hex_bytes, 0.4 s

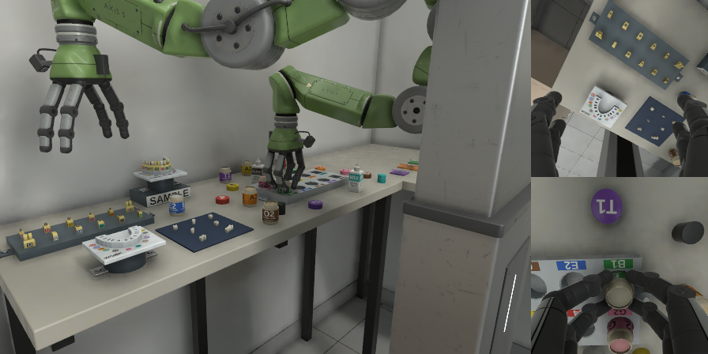R 52 261 917, 0 100 0, -71 0 -71, 13, tips 19 -14 146, 18 15 146, -18 16 146, -18 -17 146. L -302 96 622, 1 100 0, 23 0 97, 126, tips 18 74 147, 18 -74 147, -18 -74 147, -18 74 147. Base. Camera 304, 0 26 97, 100 -1 0

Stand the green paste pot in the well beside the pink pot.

7FC803804800800800C2D7FC79F80180086180180085780180079D807800800800800800800000800800800800800800800800800800800800800800800
